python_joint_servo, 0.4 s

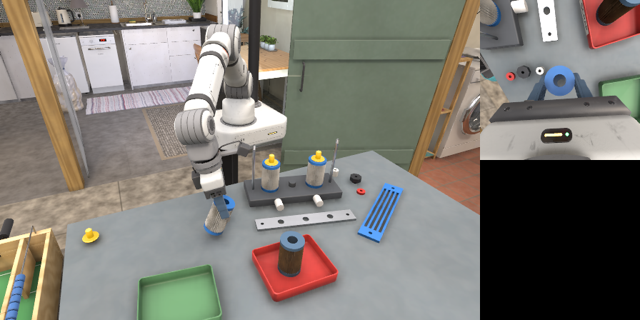R joints 35 51 62 14 72 -110, 644 -342 102, 8 23 -97, 94 -33 0, 52. Torso joints 494. Camera 1187 -577 583, -76 40 -51, 46 89 0
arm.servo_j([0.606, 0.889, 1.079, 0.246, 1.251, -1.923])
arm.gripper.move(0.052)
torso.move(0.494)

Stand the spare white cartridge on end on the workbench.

arm.servo_j([0.719, 1.025, 0.891, 0.521, 1.473, -2.068])
arm.gripper.move(0.042)
